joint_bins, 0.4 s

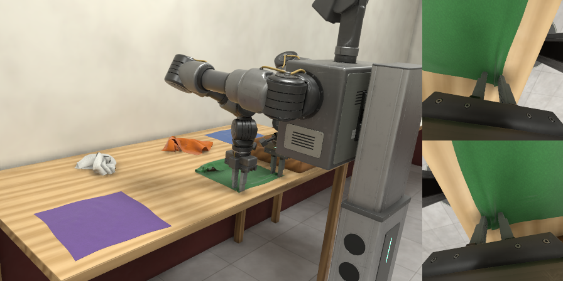R joints 96 11 -124 135 -61 -18 -61, 325 -140 813, 0 0 -100, 100 -3 0, 24. L joints 94 4 -119 131 -65 -15 120, 323 92 813, 0 0 -100, -100 3 0, 25. Torso joints 703. Base. Camera -481 1079 1346, 67 -69 -28, -70 -71 7

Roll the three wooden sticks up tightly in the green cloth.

128 129 128 125 128 130 125 33 129 129 127 125 130 130 124 33 128 128 128 128
